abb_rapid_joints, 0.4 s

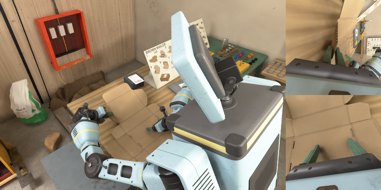R joints 98 20 -118 123 -161 90 -62, 433 -67 868, 73 0 -68, 0 -100 0, 90. L joints 76 24 -47 57 -79 73 -10, 625 112 939, 6 -82 -57, -44 -54 72, 13. Torso joints 466. Base. Camera -103 518 1760, 57 -52 -64, -69 -73 -1
T_ROB_R: MoveAbsJ [97.6,20.5,-118.3,122.9,-161.3,90.0,-62.0], vmax, fine, tool0;
T_ROB_R: g_MoveTo 90.0;
T_ROB_L: MoveAbsJ [76.2,23.7,-47.1,57.1,-78.6,73.3,-10.2], vmax, fine, tool0;
T_ROB_L: g_MoveTo 12.5;
Set_torso [465.5];
Set_base [0.0,0.0,0.0];

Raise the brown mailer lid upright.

T_ROB_R: MoveAbsJ [97.2,20.9,-118.6,122.0,-160.6,88.1,-62.2], vmax, fine, tool0;
T_ROB_L: MoveAbsJ [73.7,29.8,-45.3,73.0,-77.8,76.1,-25.6], vmax, fine, tool0;
T_ROB_L: g_MoveTo 12.1;
Set_torso [464.7];
